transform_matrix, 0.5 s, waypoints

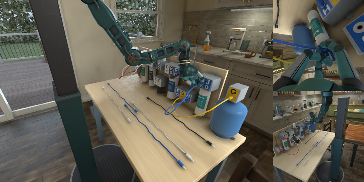R 533 -319 245, 59 -28 -76, 81 19 56, 22, tips 0 29 107, 13 7 152, -13 7 152. Base. Camera -134 -735 579, 47 75 -46, 85 -53 0
matrix: 0.009 0.809 0.587 0.533 0.943 0.189 -0.275 -0.319 -0.334 0.556 -0.761 0.245; gripper: 0.022; thumb: 0.000 0.029 0.107; index: 0.013 0.007 0.152; middle: -0.013 0.007 0.152
base: 0.000 0.000 0.000

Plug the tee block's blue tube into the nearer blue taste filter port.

matrix: 0.010 0.810 0.587 0.549 0.943 0.188 -0.275 -0.319 -0.333 0.556 -0.762 0.246; gripper: 0.020; index: -0.011 -0.006 0.137; middle: 0.011 -0.006 0.137
base: 0.000 0.000 -0.001
